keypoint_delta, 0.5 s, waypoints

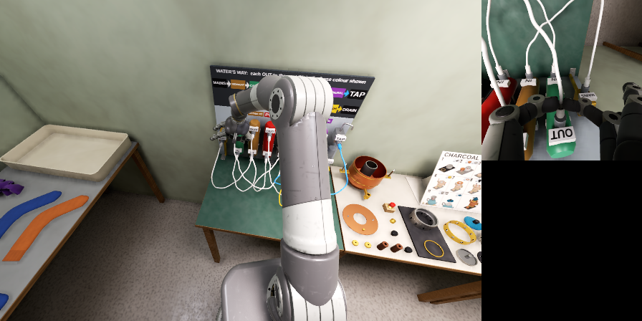R -29 671 754, -11 94 32, -97 -17 17, 3, tips 0 -16 156, 30 113 166, 0 11 158, -30 115 165. Base. Head -8 48. Camera 1712, 0 74 67, 100 0 0

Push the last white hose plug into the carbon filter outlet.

R510498520495499500503501499t500510495i500487508m500484492r500485510 B500500500
